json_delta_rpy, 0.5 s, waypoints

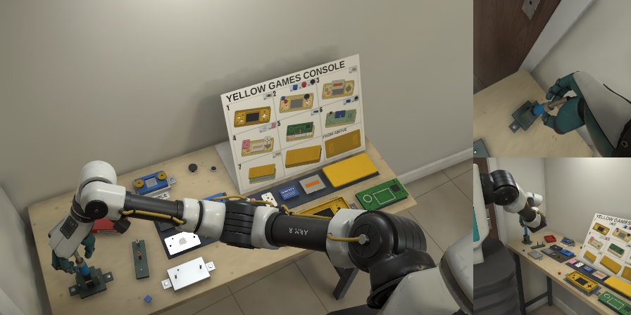R 562 -430 937, -1 0 -100, 85 53 -1, 25, tips 15 27 124, 24 67 125, 6 67 125, -10 41 59, -22 41 53. Base. Camera 361 111 1993, -16 -57 -80, -97 22 4

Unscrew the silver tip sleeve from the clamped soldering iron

{"arm": {"position": {"x": -0.1, "y": 2.7, "z": 0.4}, "rotation": {"roll": -0.2, "pitch": -0.1, "yaw": -57.4}, "grip": 0.27, "thumb": {"thumb_x": 0.1, "thumb_y": -1.0, "thumb_z": 0.0}, "index": {"index_x": 0.0, "index_y": 0.2, "index_z": -0.1}, "middle": {"middle_x": 0.0, "middle_y": 0.3, "middle_z": 0.0}, "ring": {"ring_x": 0.0, "ring_y": -0.1, "ring_z": 5.2}, "little": {"little_x": 0.6, "little_y": -1.9, "little_z": 6.1}}}
